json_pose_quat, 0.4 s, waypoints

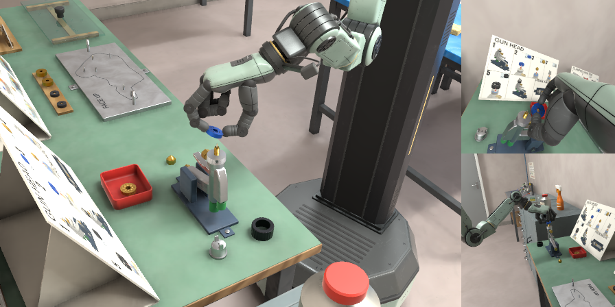R 680 -11 191, 33 -2 -94, 63 -74 24, 13, tips 23 34 129, 24 78 131, 8 54 76, -13 51 68. Base. Camera 1302 503 747, -64 -48 -60, -63 77 5
{"arm": {"position": [0.680, -0.011, 0.191], "rotation": [0.071, 0.920, 0.354, 0.151], "gripper": 0.013, "thumb": [0.023, 0.034, 0.129], "index": [0.024, 0.078, 0.131], "middle": [0.008, 0.054, 0.076], "ring": [-0.013, 0.051, 0.068]}, "base": [0.000, 0.000, 0.000]}

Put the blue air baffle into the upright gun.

{"arm": {"position": [0.690, 0.005, 0.189], "rotation": [0.015, 0.923, 0.383, 0.036], "gripper": 0.000, "thumb": [0.024, 0.040, 0.126], "index": [0.025, 0.071, 0.128], "middle": [0.008, 0.053, 0.077], "ring": [-0.013, 0.050, 0.068]}}
